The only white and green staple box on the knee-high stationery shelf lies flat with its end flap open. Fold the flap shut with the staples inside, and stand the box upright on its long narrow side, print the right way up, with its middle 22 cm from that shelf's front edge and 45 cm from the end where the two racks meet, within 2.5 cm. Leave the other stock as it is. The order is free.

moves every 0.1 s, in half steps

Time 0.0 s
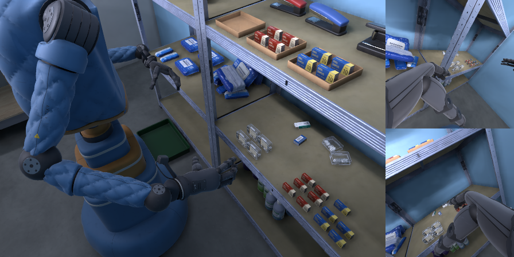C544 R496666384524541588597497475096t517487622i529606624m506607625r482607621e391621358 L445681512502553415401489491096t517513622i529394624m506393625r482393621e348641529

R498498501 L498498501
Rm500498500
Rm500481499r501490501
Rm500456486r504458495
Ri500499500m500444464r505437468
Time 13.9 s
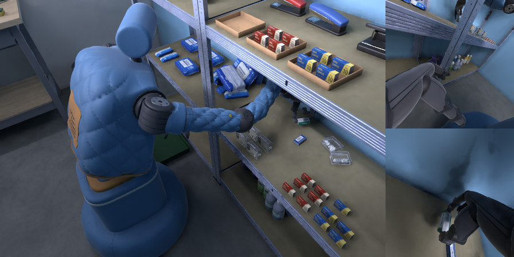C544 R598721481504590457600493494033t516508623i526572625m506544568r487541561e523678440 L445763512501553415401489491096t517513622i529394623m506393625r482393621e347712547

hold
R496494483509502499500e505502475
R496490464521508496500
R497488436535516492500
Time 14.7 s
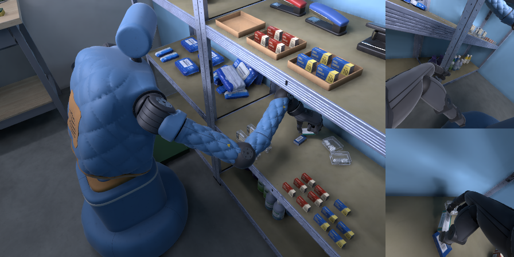C544 R598719457512599506594491467033t516508623i526572625m506544568r487541561e519687406 L445763512502553415401489491096t517513622i529394623m506393625r482393621e347712547

R494500409558526487500e451522389
R493504412555526486500e443514396
R493506412554526487500
R493510414552524486500
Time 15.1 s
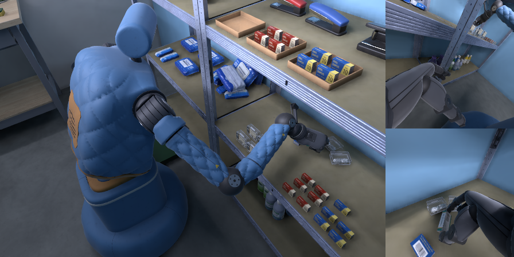C544 R597720439526587542585501447033t516508623i526572625m506544568r487541561e507691383 L445763512501553415401489491096t517513622i529394624m506393625r482393621e347712547

R492516420549522488500
R492518436537518491500
R495520456525512494500
R497520476512506497500
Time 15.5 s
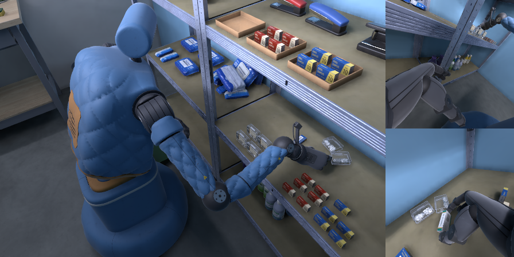C544 R597723428536573558579510439033t516508623i526572625m506544568r487541561e494693371 L445763512501553415401489491096t517513622i529394623m506393625r482393621e347712547

R497518492
R496514498
R495512496
R494506494
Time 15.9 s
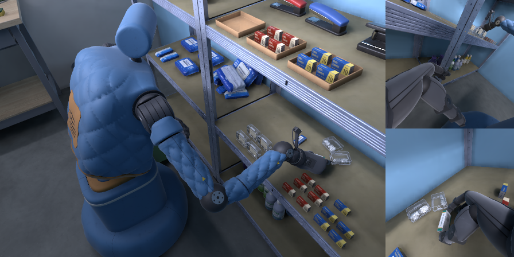C544 R596727426537572559578510439033t516508623i526572625m506544568r487541561e493694371 L445763512501553415401489492096t517513622i529394623m506393625r482393621e347712547

R494502494500500500500
R497502495
R497500495
R496500498
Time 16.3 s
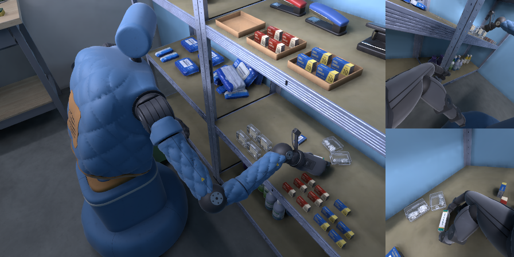C544 R596728425537572559578511439033t516508623i526572625m506544568r487541561e492694370 L445763512501553415401489491096t517513622i529394623m506393625r482393621e347712547

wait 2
Rt500504500i500496499m500500499r500500499
Rt500501500i500499500
Rt500499500i500501500m500500501r500500501
Rt500499500i500501500m500500501r500500501
Rt500498500i500502500
Rt500497500i500502500
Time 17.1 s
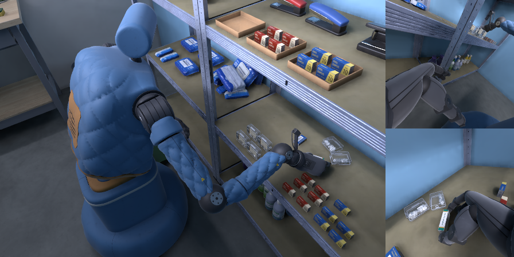C544 R596728425537572559578511439035t516507623i526574625m506544568r487541561e492695370 L445763512501553415401489491096t517513622i529394623m506393625r482393621e347712547

Rt500494500i500507500m500500501r500500501
Rt501497500i501510500m500500504r500499503
Rt501500500i501508500m500500505r500499504
Rt500504500m500500505r500499504
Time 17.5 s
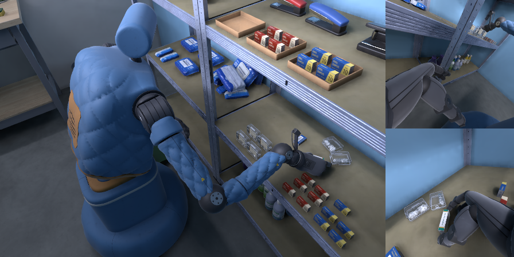C544 R596728425537572559578511439044t517503623i527583625m506544572r487540563e492695370 L445763512501553415401489491096t517513622i529394623m506393625r482393621e347712547

R499494498t500503500i500503500
R499488498r500500502
R496482498m500500501
R494470494498500501500
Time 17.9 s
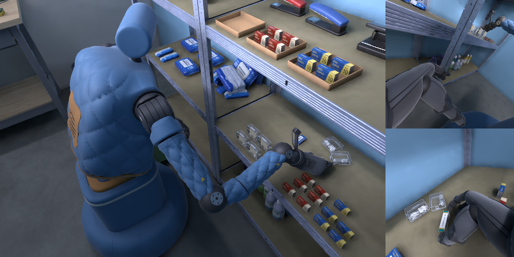C544 R596727425537572559578511439042t517506623i527586625m506544574r487540566e492694370 L445763512501553415401489491096t517513622i529394623m506393625r482393621e347712547

R493456493498498504500e513472483
R490440488491498508500e520458480
R489430483483500511500e527450483
R487422480475500513500
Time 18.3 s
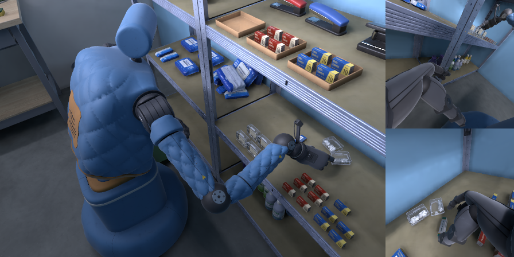C544 R594715422533577554578510438042t517506623i527586625m506544575r487540567e495685365 L445762512501553415401489491096t517513622i529394623m506393625r482393621e347712547

R487424480470500517500
R488438484476500515500
R490458488485500510500
R494478494492500505500
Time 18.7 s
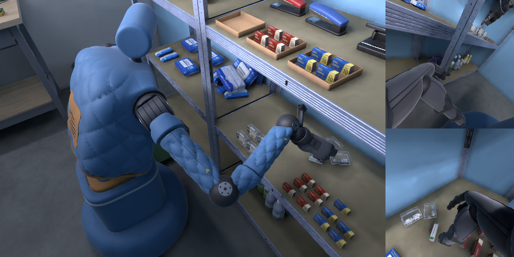C544 R591703418524588540577507437042t517506623i527586625m506544575r487540567e501677364 L445763512501553415401489491096t517513622i529394623m506393625r482393621e347712547

hold
hold
hold
hold
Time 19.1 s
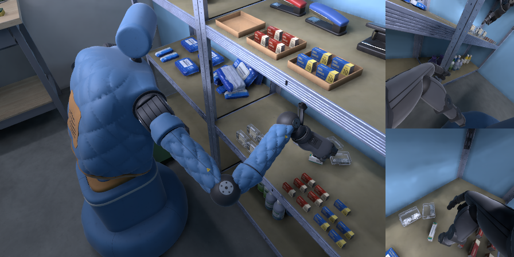C544 R591703418523589538577507437042t517506623i527586625m506544575r487540567e502676365 L445763512501553415401489491096t517513622i529394623m506393625r482393621e347712547

hold
R498496501
hold
R498496501
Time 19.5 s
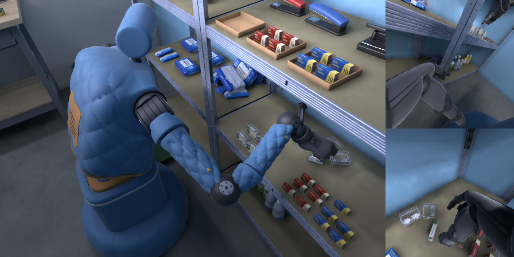C544 R591703418524589539577507437042t517506623i527586625m506544575r487540567e502676365 L445763512501553415401489491096t517513622i529394623m506393625r482393621e347712547

hold
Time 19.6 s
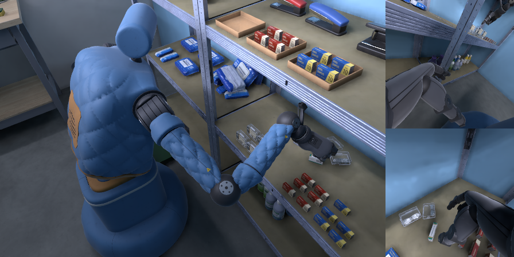C544 R591703418524589539577507437042t517506623i527586625m506544575r487540567e502676365 L445763512501553415401489491096t517513622i529394624m506393625r482393621e347712547

hold
hold
hold
hold
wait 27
done
